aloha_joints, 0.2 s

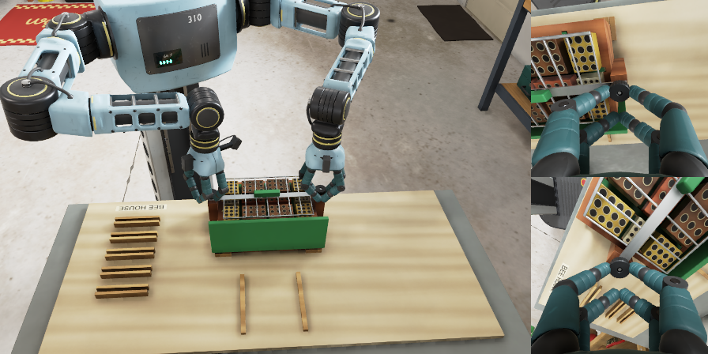R joints 91 30 -98 109 -94 88 -113, 418 -80 990, 2 -10 -99, 98 19 0, 19, tips 19 -17 131, 19 18 131, -19 6 127, -19 -7 127. L joints 90 38 -97 90 -93 78 112, 534 155 988, 9 -5 -99, 51 86 0, 19, tips 19 17 130, 19 -17 131, -19 -7 127, -19 6 127. Torso joints 761. Base. Camera 1101 -291 1681, -65 35 -67, 47 88 0
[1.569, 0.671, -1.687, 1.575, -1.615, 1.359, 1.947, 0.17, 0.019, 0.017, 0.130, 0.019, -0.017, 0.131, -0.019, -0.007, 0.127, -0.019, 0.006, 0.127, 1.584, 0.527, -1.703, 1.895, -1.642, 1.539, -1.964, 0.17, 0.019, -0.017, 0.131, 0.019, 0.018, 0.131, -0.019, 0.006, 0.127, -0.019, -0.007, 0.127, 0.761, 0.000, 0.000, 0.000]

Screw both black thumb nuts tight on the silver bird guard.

[1.553, 0.672, -1.665, 1.569, -1.565, 1.366, 1.329, 0.03, 0.019, 0.011, 0.128, 0.019, -0.006, 0.127, -0.019, -0.009, 0.128, -0.019, 0.008, 0.128, 1.561, 0.532, -1.681, 1.891, -1.598, 1.562, -1.378, 0.04, 0.019, -0.014, 0.130, 0.019, 0.010, 0.129, -0.019, 0.010, 0.129, -0.019, -0.011, 0.129, 0.761, 0.000, 0.000, 0.000]
